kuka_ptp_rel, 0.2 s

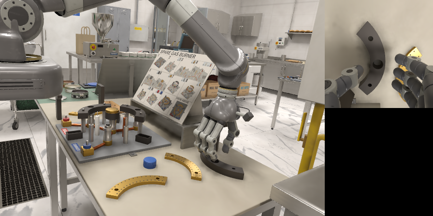R joints -14 63 -45 91 35 60 110, 621 -174 71, -4 0 -100, -100 -6 4, 60, tips 0 -43 176, 30 40 178, 0 40 178, -30 40 178. Torso joints 843. Base. Camera 66 -740 405, 49 83 -27, 87 -49 8

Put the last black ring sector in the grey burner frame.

PTP_REL {A1 0.02, A2 0.27, A3 0.17, A4 -0.04, A5 0.28, A6 -0.26, A7 0.04}
GRIP(60.1)
